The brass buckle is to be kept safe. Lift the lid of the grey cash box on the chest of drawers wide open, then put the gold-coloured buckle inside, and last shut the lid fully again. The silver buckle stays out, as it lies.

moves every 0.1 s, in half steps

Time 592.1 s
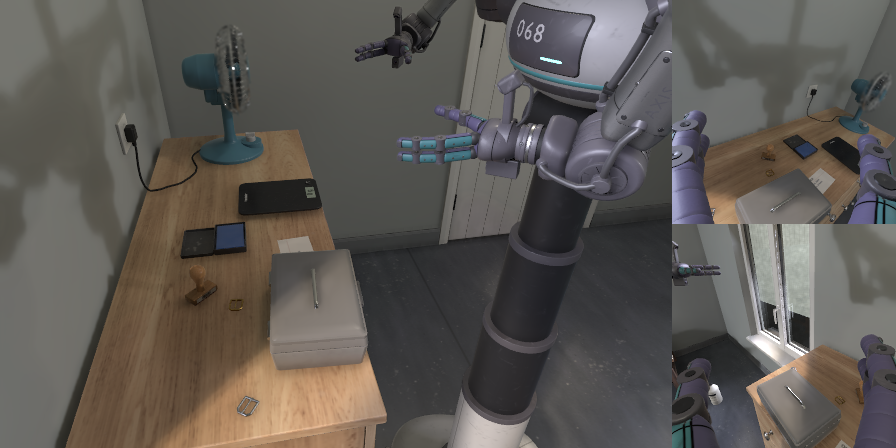C533 R523552470456507411410500545083t500450596i508549597m492549597e578507502 L525546364415507552551490585083t500550596i508451597m492451597e568491323

hold
R500502500 L500502500
R500510500e500512500 L500510500e500512500
R500522500e500522500 L500522500e500522500
R500532500e500532500 L500532500e501532501
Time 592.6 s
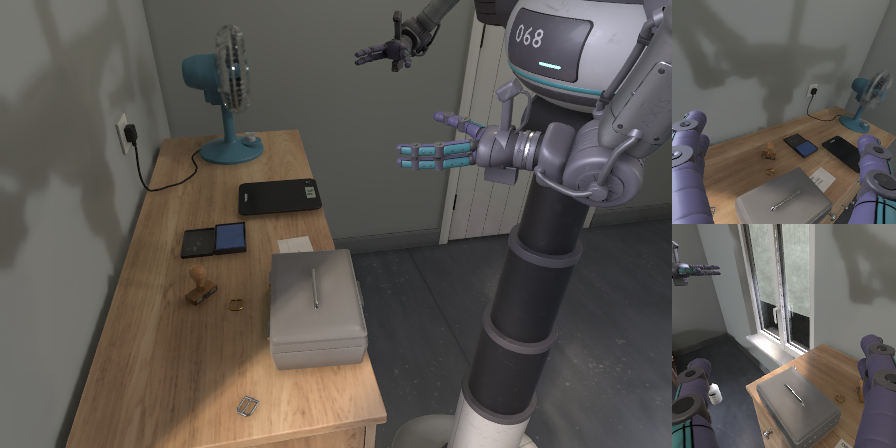C533 R523555470456507411410500545083t500450596i508549597m492549597e578510502 L525548364415507552551490585083t500550596i508451597m492451597e568493323

R500542500e500542500 L500542500e500542500
R500550500e499548501 L500550500e496550498
R500552500e497548503 L500552500e494552497
R500546500e499544501 L500546500e497546500
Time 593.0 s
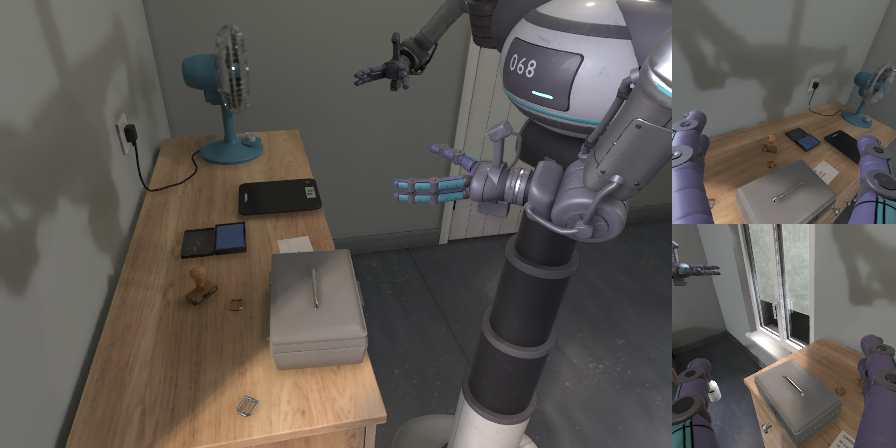C533 R523565470456507411411500545083t500450596i508549597m492549597e577519503 L525559364415507552552490585083t500550596i508451597m492451597e567504323

R500540500e501542499 L501540499e500540500
R501540499e500540500 L501540499e500540500
R501538499e500538500 L500538500e500540500
R500536500e501538499 L500536500e503538500
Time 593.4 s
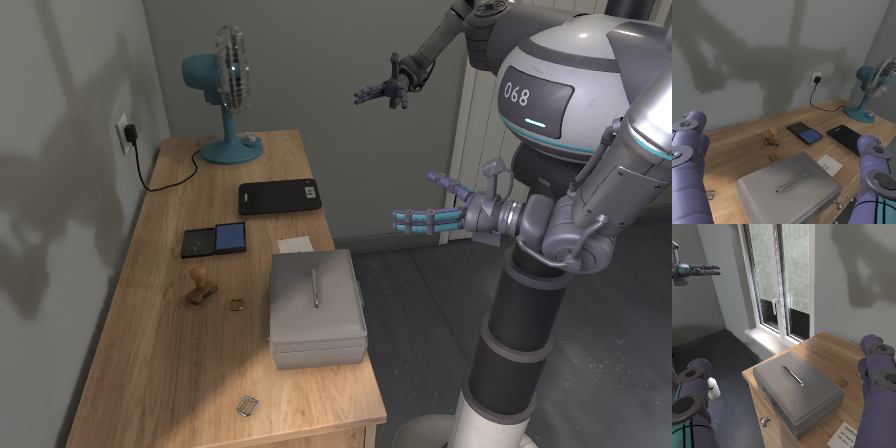C533 R523573470456507411410500545083t500450596i508549597m492549597e577528503 L525567364415507552551490585083t500550596i508451597m492451597e567513323

R500538500e501540499 L500538500e503538500
R500542500e500542500 L500542500e500542500
R500542500e500542500 L500542500e499542501
R500542500e500542500 L500542500e500542500
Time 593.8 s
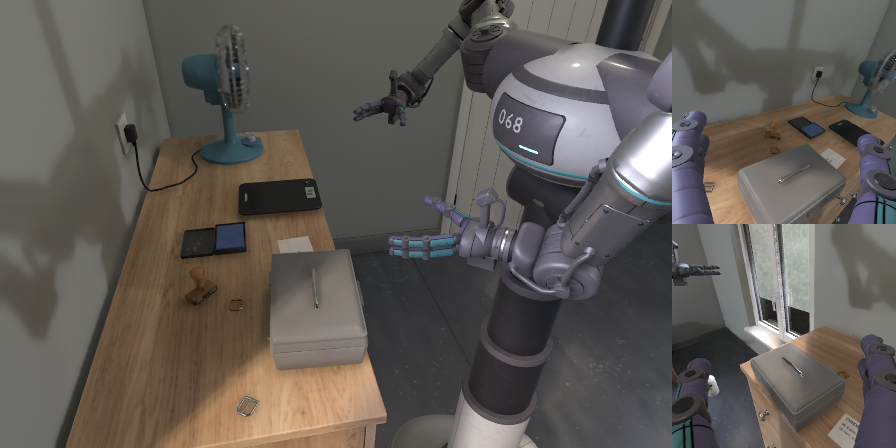C533 R523582470456507411411500545083t500450596i508549597m492549597e577537503 L525575364415507552551490585083t500550596i508451597m492451597e567522323

R500544500e500544500 L500544500e500544500
R500544500e500544500 L500544500e500544500
R500542500e500542500 L500542500e500542500
R500538500e501540499 L500538500e501540499
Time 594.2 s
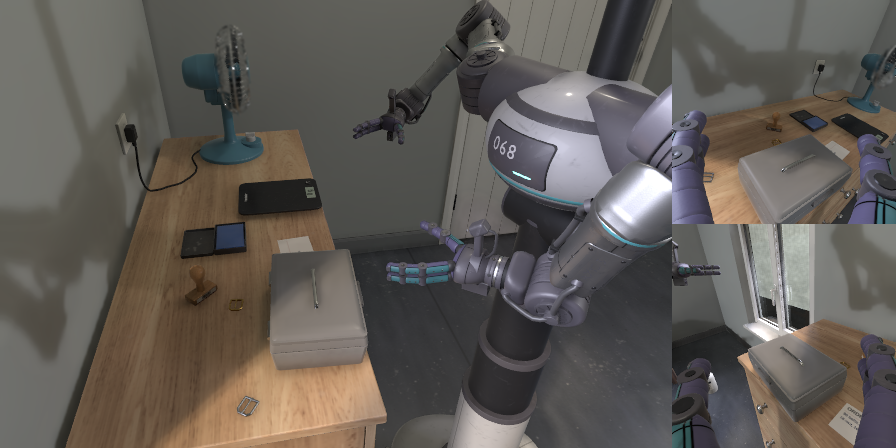C533 R523592470456507411411500545083t500450596i508549597m492549597e577547503 L525585364415507552551490585083t500550596i508451597m492451597e567531323

R500538500e500540500 L501540499e500540500
R500538500e500540500 L501540499e500540500
R500534500e501536499 L500534500e504534502
R500524500e506528497 L500522500e507524502
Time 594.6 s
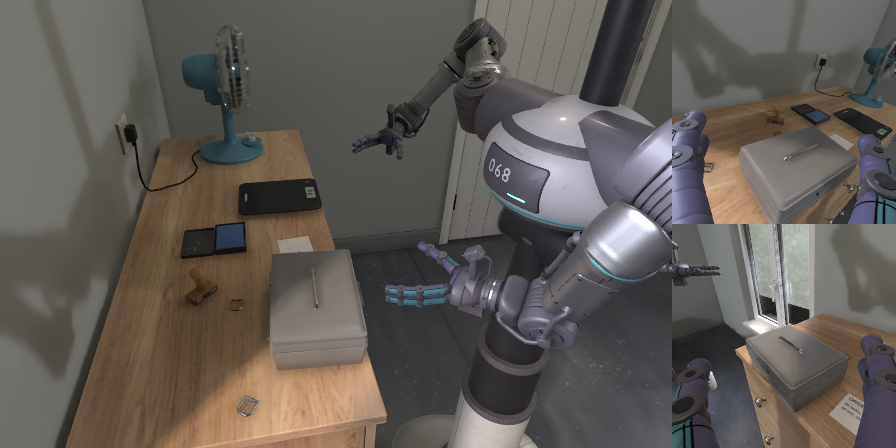C533 R523600470456507411410500545083t500450596i508549597m492549597e577555503 L525594364415507552551490585083t500550596i508451597m492451597e567539323

R503512500 L501510501e504512502
hold
R500500500 L500502500
hold
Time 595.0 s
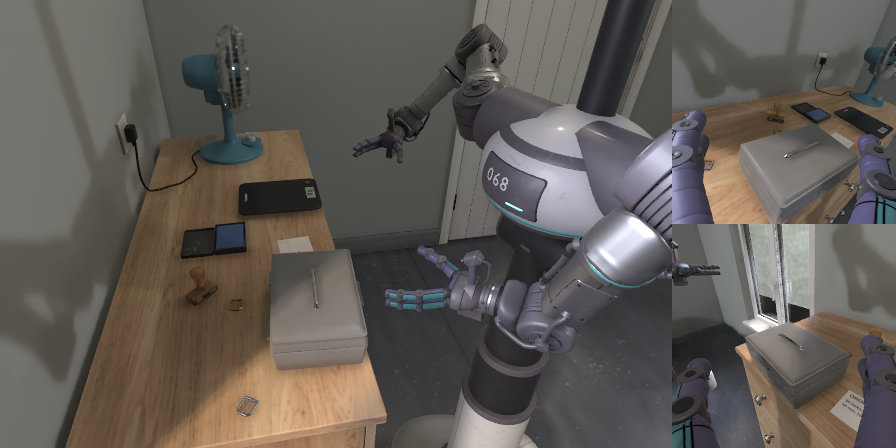C533 R523602470456507411411500545083t500450596i508549597m492549597e578557502 L525596364415507552551490585083t500550596i508451597m492451597e568541323

hold
R499502499 L501502501501500499500
R490504493499502496500 L500512506507496496500t500497501i500502501m500502501
R478506485498506489500 L500524511515494489500t500489504i500509503m500509503
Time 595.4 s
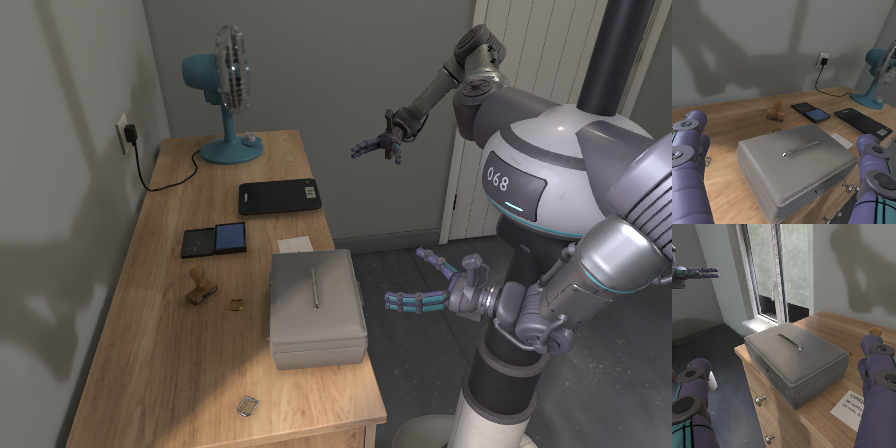C533 R522603469455508411411503546083t500450596i508549597m492549597e578557503 L525598365414507551550485586083t500548597i508452597m492452597e567542323

R464510473495510480500 L502532517520492487500t500497500i500503500m500503500
R449516462494514473500 L506536522523490484500t500498500i500501500m500501500
R441518456493516469500 L507536523525490483500t500487502i500509502m500509502
R438518456494518467500 L507536523525490483500t500501499i500500499m500500499
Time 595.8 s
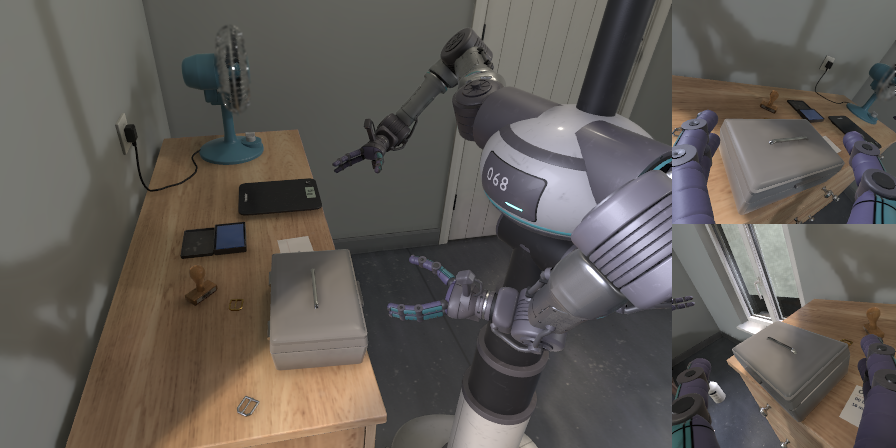C533 R510606461448514416419523554083t500450596i508549597m492549597e571559504 L526605370412509546541465584069t500539599i508459599m492459599e562552322

R440518455494518467500 L509534524526490484500t500500498i500501499m500501499
R438518453494518467500t500501500i500499500m500499500 L512534525525490483500i500500498m500500498
R437518455493518466500 L510532523525490483500t500499499
R437520455493518466500 L510532523523490484500t500497499i500503499m500503499
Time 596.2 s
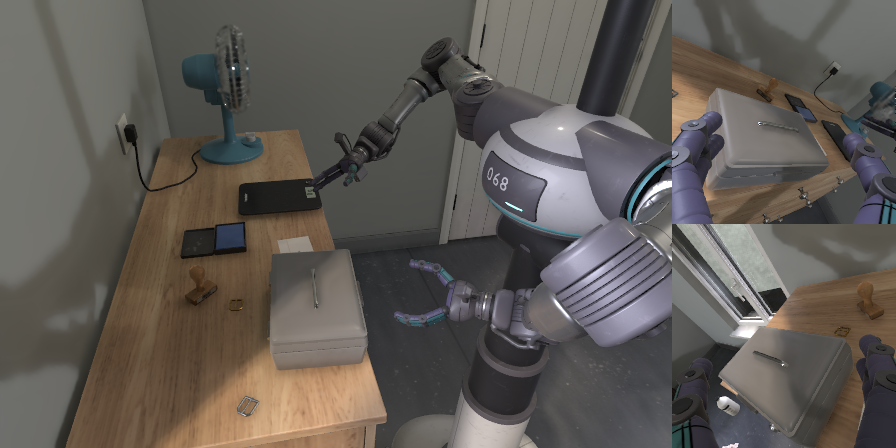C533 R497611451442524422435544562083t500451596i508548597m492548597e561564505 L528612375410512541529445578070t500541597i508460597m492460597e559563323

R437520455493518469500 L510534523523490484500t500496499i500503499m500503499
R435518456493518469500 L509534522525490483500t500495500i500505500m500505500
R437518455494518467500 L507534523526490484500t500497500i500505500m500505500
R440518458494516467500 L507534523525490486500t500497500i500505500m500505500
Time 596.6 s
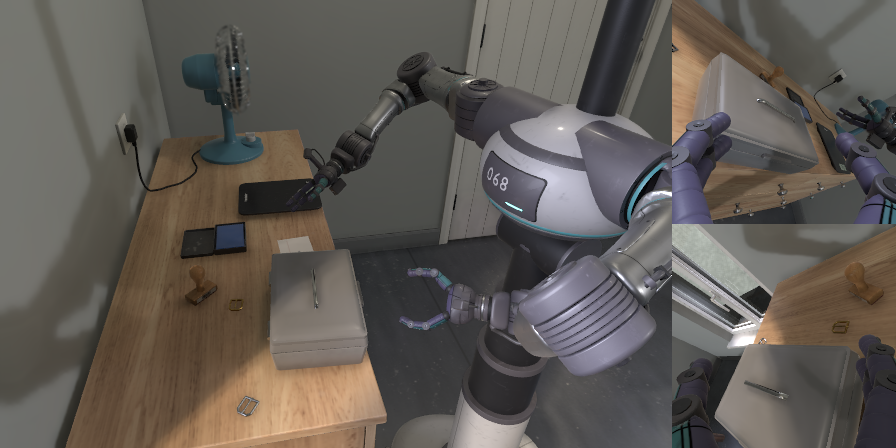C533 R483615441439535429457561567083t500451596i508548597m492548597e548571503 L530620380408516537515428568060t500536596i508465597m492465597e557574324

R455514468494512476500 L508526517519492488500t500494500i500505500m500505500
R470508479496510484500 L505518512513494491500t500493500i500505500m500505500
R477506483498508489500 L502514509509496492500t500498500i500505500m500505500
R477506483498508489500e469498487 L502512509507496493500t500499500e497512508
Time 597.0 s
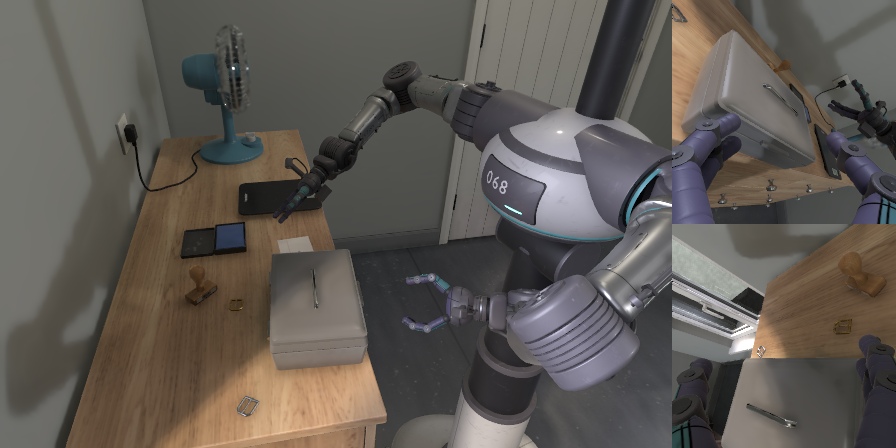C533 R476618436440541431469568567083t500451596i508548597m492548597e540575499 L531625382408519535507421561049t500531596i508471597m492471597e557581326

R477506481498508486500 L502512509509496495500t500499500i500503500m500503500
R470508476498510486500e453478472 L504516510513496493500t500498500i500504500m500504500
R463514469498514480500e441474462 L505522514517494489500t500497500i500503500m500503500
R456512467498518477500e437470455 L505524517518494487500t500496500i500503500m500503500
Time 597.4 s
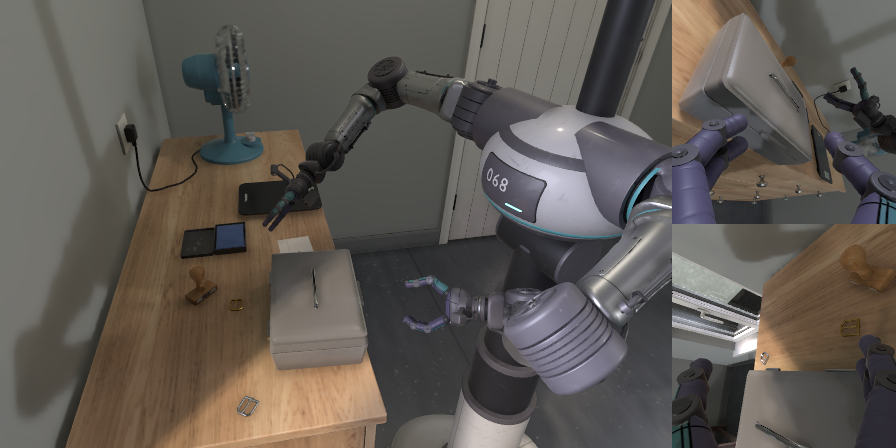C533 R470618432441545432479572566083t500451596i508548597m492548597e531572494 L531628385408521533499415553044t500529596i508474597m492474597e557585328

R441524459497522467500t500501500i500499500m500499500e426478440 L506530519519492485500t500496500i500504500m500504500
R429530449496522460500e416480420 L505532520522490485500t500495500i500504500m500504500
R434532449493520463500 L503536521525490483500t500495500i500505500m500505500
R441532456492520467500 L503536524525490483500t500495500i500505500m500505500
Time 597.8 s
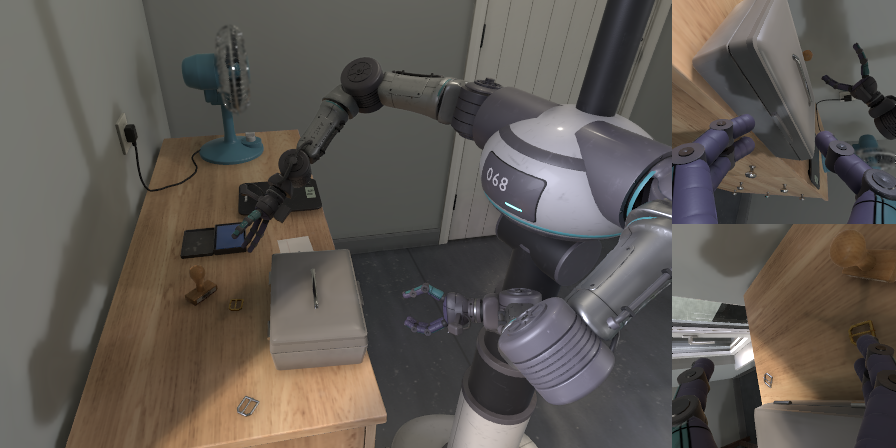C533 R456625422445557439508576564083t500452596i508547597m492547597e516569480 L532636390409527531486408537034t500523596i508479597m492479597e558593331

R449542460492518467500 L500534524526490484500t500495500i500505500m500505500
R456552464494518467500e468540429 L496534522526490484500t500495500i500505500m500505500e504518507
R467556470496516469500 L493534522525490483500t500495500i500505500m500505500e506528519
R478558479496516471500 L486530523523490484500t500496499i500503499m500503499
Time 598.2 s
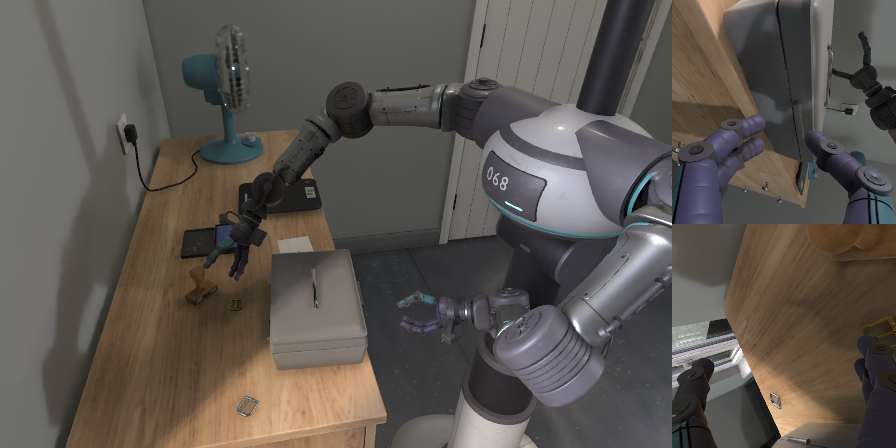C533 R448637414453567443534574558083t500452596i508547597m492547597e509576465 L531643395410532529472406518022t500518596i508484597m492484597e560600335

R486544485495512480500 L475524520516492488500t500485495i500511497m500511497
R493526493498508489500 L468518516510496493500t500498500i500502500m500502500
R497512497497504494500 L470514511t500498500i500501500m500501500
L474510510t500488495i500510497m500510497
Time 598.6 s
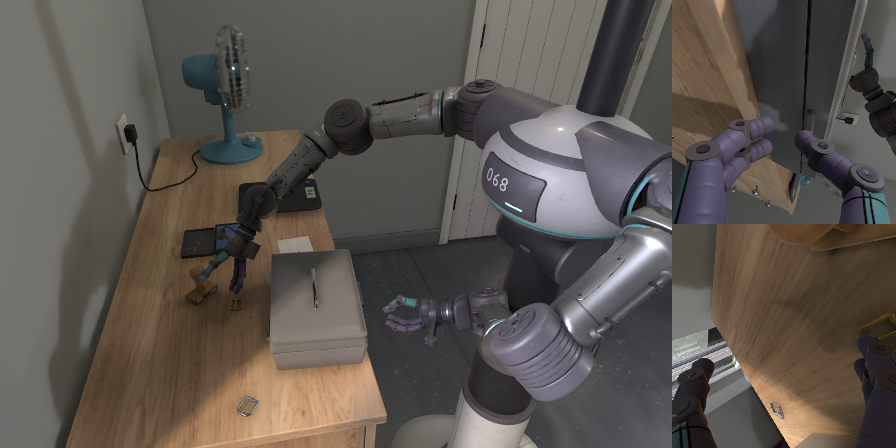C533 R447642413456569443543572554083t500452596i508547597m492547597e508582458 L525647398411534529468406510012t500512595i508489596m492489596e560602338

L484506504t500499500i500501500m500501500
L496502501t500491497i500508498m500508498
Lt500508503i500495502m500495502
hold
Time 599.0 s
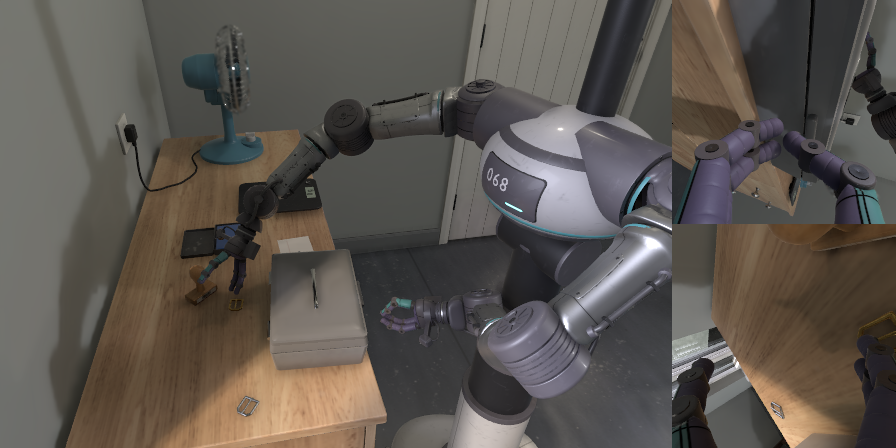C533 R447642413456569443543572554083t500452596i508547597m492547597e508582458 L524648398411534529468406510004t500507594i508493595m492493595e559602339

R500500500
R499512499e504520496
R500526497e507534490 Lt500501501
R500530497e506534486
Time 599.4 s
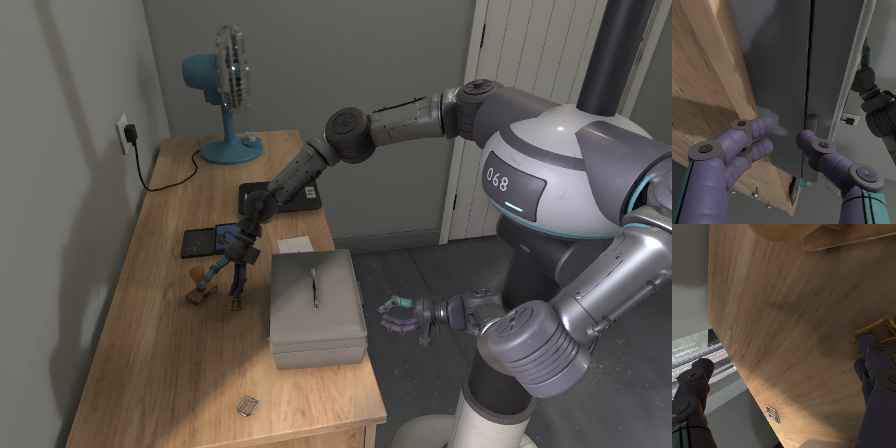C533 R446645412456569443543572554083t500452596i508547597m492547597e509586457 L524648398411534529468406510013t500513596i508489597m492489597e559602339

R500526497e505530485
R500522497
R501520501
R502512511
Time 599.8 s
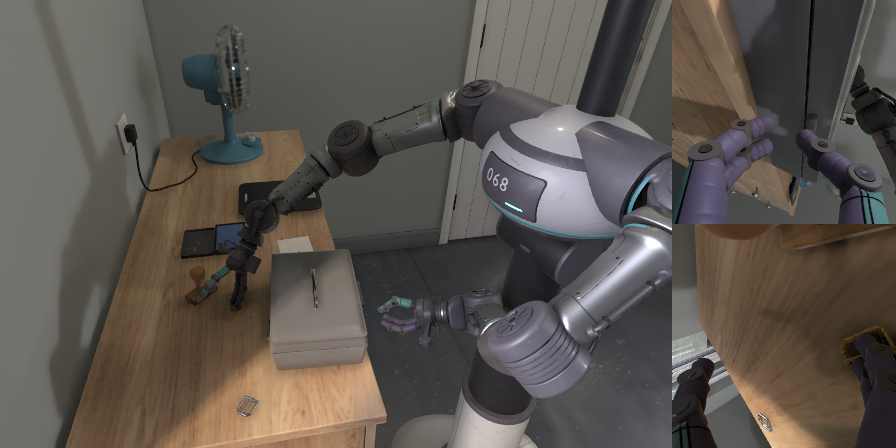C533 R446650412456569443543572554082t500452596i508545597m492545598e510591454 L524648398411534529468406510013t500513596i508489597m492489597e559602339

R505504523
R504502537
R506502548i500503499m500503499
R509502557i500504498m500504498
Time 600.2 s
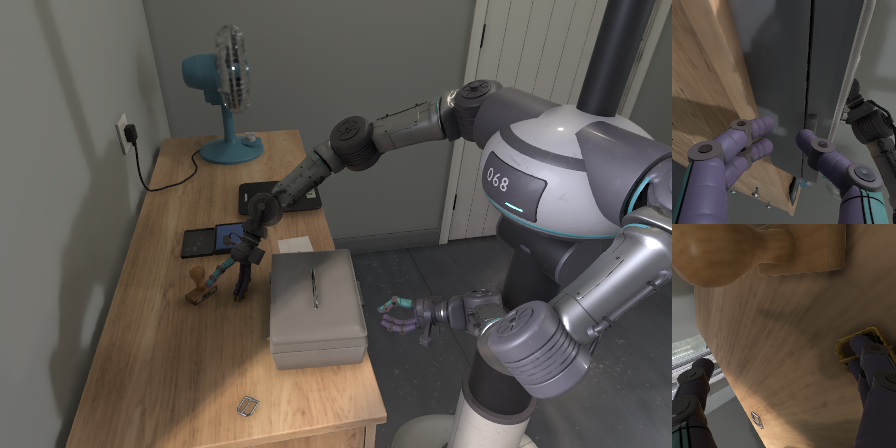C533 R447650419456569443543572554080t500452596i508544598m492544598e511591460 L524648398411534529468406510013t500513596i508489597m492489597e559602339

R512502560i500505498
R517502560m500505498
R521502559i500506498m500506498
R526502558i500506498
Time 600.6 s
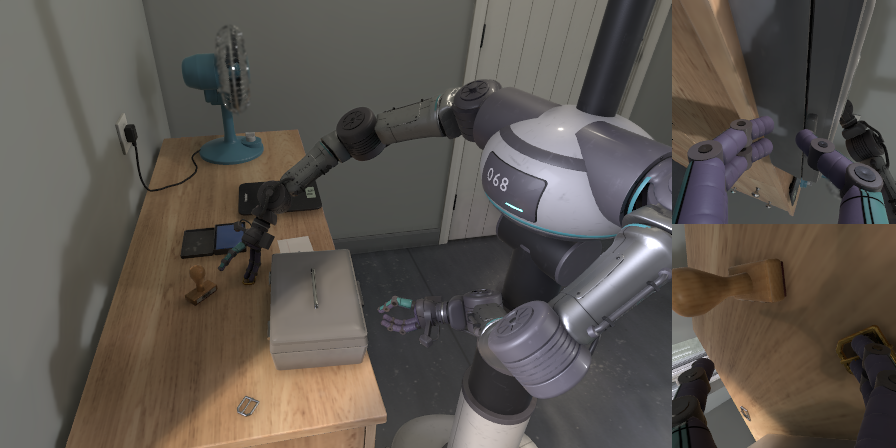C533 R451650433456569443543572554081t500452596i508544597m492545597e514590470 L524648398411534529468406510013t500513596i508489597m492489597e559602339

R530502554i500507498m500506498
R530502548m500506498
R531502542i500507498m500507498
R525502534
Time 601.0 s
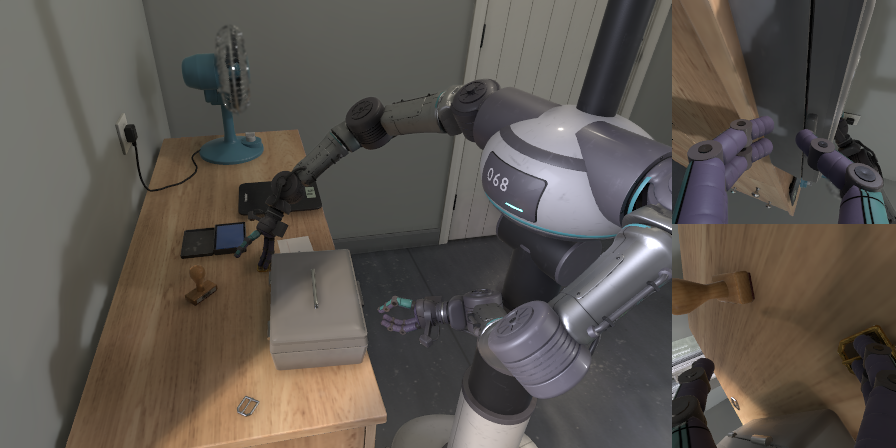C533 R457650443455569443543572554082t500452596i508546597m492546597e519588479 L524648398411534529468406510013t500513596i508489597m492489597e559602339

R519500523i500507497e519502523
R511482512i500507497e515492522
R504458504e510474523
R500442500i500502499m500503498
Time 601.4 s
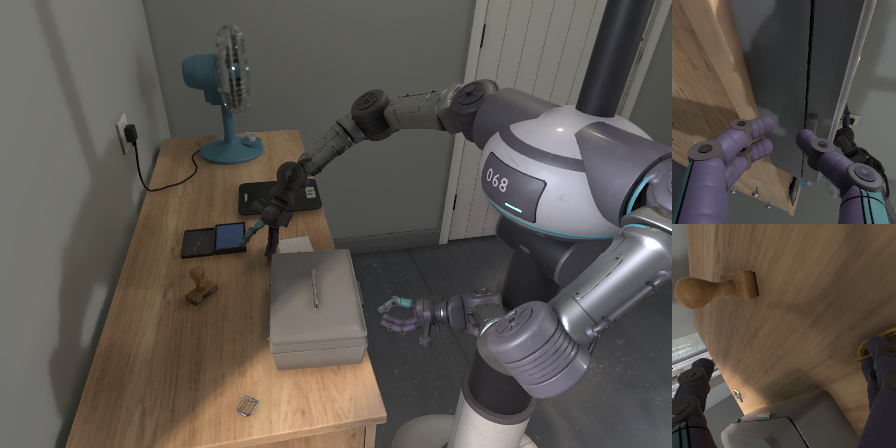C533 R459646445456569443543572555083t500452596i508551595m492551596e522586484 L524648398411534529468406510013t500513596i508489597m492489597e559602339

R501442499i500497501m500499500
R503464500i500495502m500496501
R501486501
R500498500m500497501
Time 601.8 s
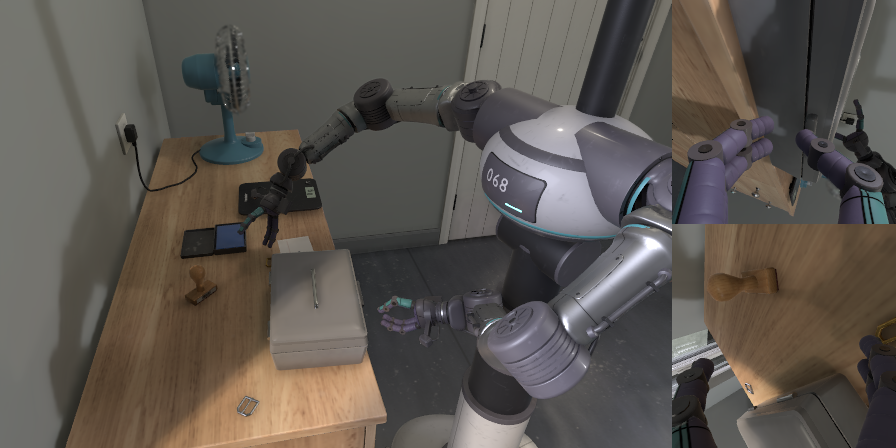C533 R459638445456569443543572554083t500452596i508547596m492548596e523581487 L524648398411534529468406510013t500513596i508489597m492489597e559602339

hold
R501498499t500501500i500498500m500498500
R509490495t500504501i500496501m500496501
R517480489t500501500i500499500m500498500
R523470484501506501500t500503500i500498500m500497500
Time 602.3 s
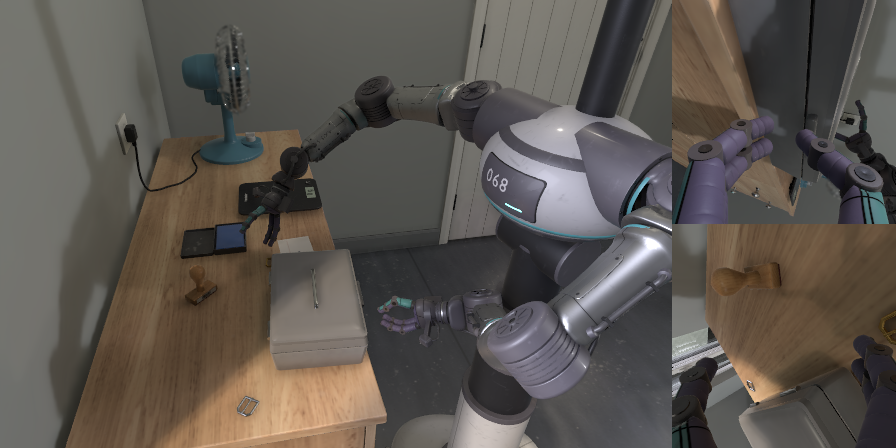C533 R460636445456569443543572554080t500454597i508545597m492545597e524579488 L524648398411534529468406510013t500513596i508489597m492489597e559602339

R531464480501514501500t500511502i500491502m500491502
R534462477500518503500t500500499i500499500m500499500
R534466475498520504500t500500499i500498500m500498500
R534470472498520504500t500502500i500498500m500497500
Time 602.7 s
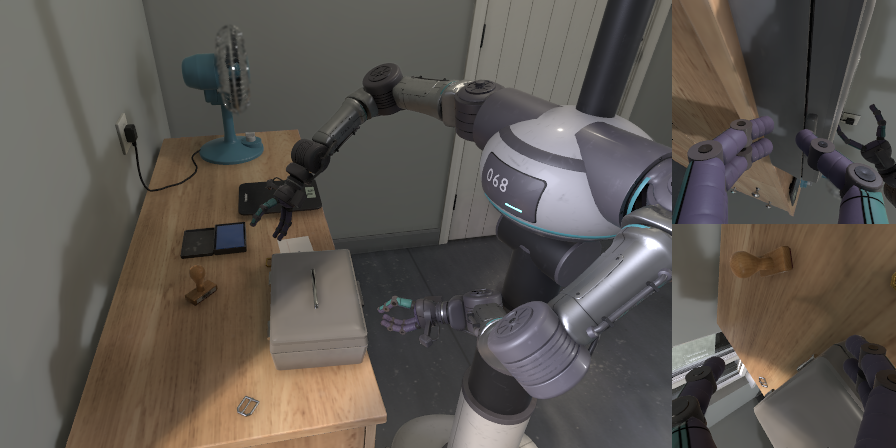C533 R467628440448569449547573550072t500458597i508541598m492541597e529574493 L524648398411534529468406510013t500513596i508489597m492489597e559602339

R534472472497520503500t500519501i500486501m500485501
R540476466498524504500t500501499i500500499m500499499
R549480453497528506500t500498499i500503499m500502499
R553486443495532507500t500505499i500496499m500495499
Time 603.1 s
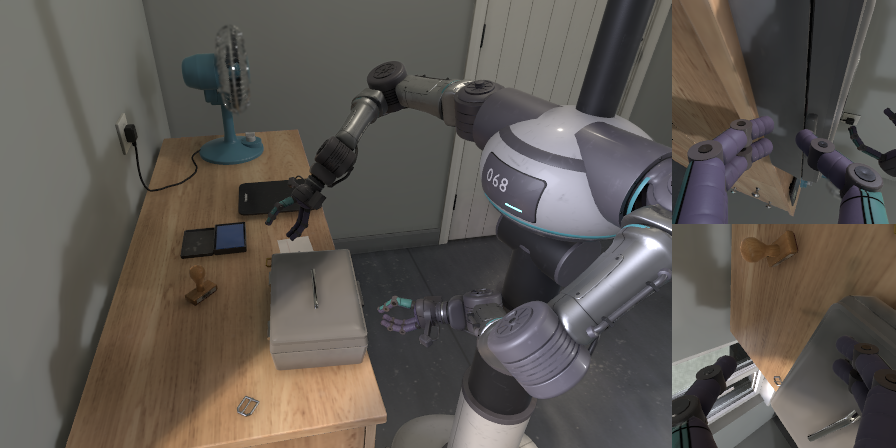C533 R476623432438566458553575540061t500464597i508537598m492535597e530574494 L524648398411534529468406510013t500513596i508489597m492489597e559602339

R555492439495534507500t500498499i500500499m500499499
R557498437495534507500t500500499i500497499m500497499
R558502439495532510500t500500499m500499500
R558504442495532510500t500512499i500491500m500491500
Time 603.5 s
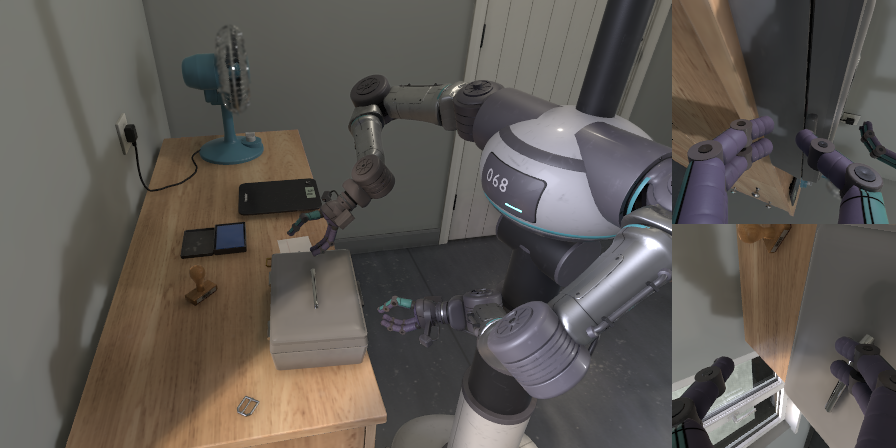C533 R488623418426561472556579524057t500465596i508534597m492532596e520580483 L524648398411534529468406510013t500513596i508489597m492489597e559602339

R562506446495534510500t500501500i500498500m500498500e455564406
R569510453494532511500t500501500i500496500m500497500
R575512461494528511500t500500501i500497500
R569514466495516507500t500502500e528598433
